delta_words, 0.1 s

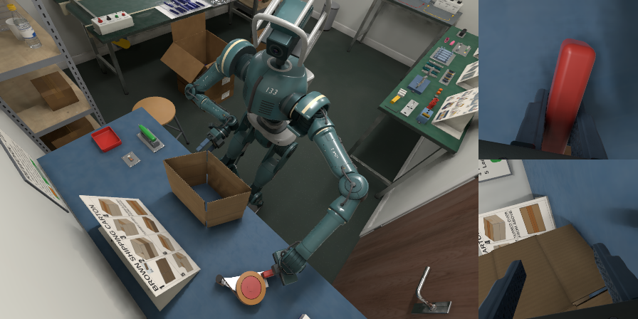R -77 914 655, -66 36 -66, 27 93 24, 70. L 267 980 148, 0 100 0, 28 0 -96, 22. Base. Camera 1019, 9 82 56, 99 -11 0

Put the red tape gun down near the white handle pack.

R up 1 tipaway 0 L left 1 down 15 near 1 tipnear 1 tipleft 1 close 22 B500500500
